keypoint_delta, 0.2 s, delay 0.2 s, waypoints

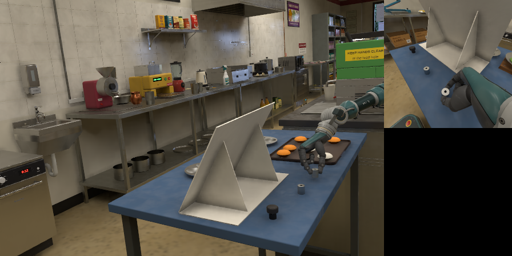R 377 404 1109, -5 84 -54, -100 0 8, 7, tips 15 29 124, 16 60 126, 6 44 70, -10 40 61, -21 40 56. Base. Camera 440, -2 20 98, 100 9 0

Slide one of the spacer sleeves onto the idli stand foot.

R500478500493499500508499499t501512497i502489496m500500496r500501496l500500497 B500500500
